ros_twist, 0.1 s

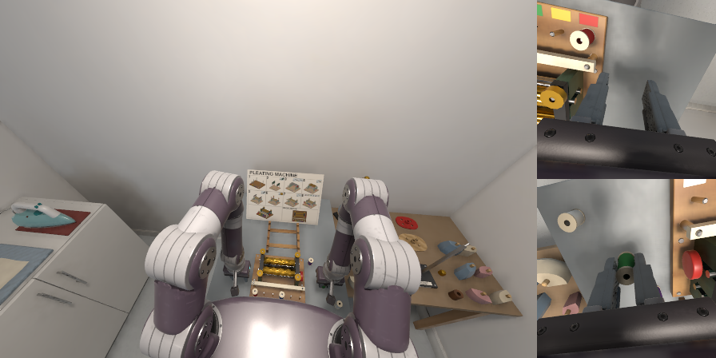R 283 -201 83, 1 0 -100, 0 100 0, 21. L 269 152 100, -1 -1 -100, 0 100 -1, 43. Base. Camera 24 8 918, 72 7 -69, 10 -100 0

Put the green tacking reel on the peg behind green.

right_twist: {linear: {x: -0.142, y: 0.219, z: 0.070}, angular: {x: 0.00, y: 0.00, z: 0.00}}
right_gripper: {position: 0.010}
left_twist: {linear: {x: 0.238, y: 0.102, z: -0.017}, angular: {x: 0.00, y: 0.00, z: 0.00}}
left_gripper: {position: 0.043}
cmd_vel: {linear: {x: 0.000, y: 0.000}, angular: {z: 0.00}}
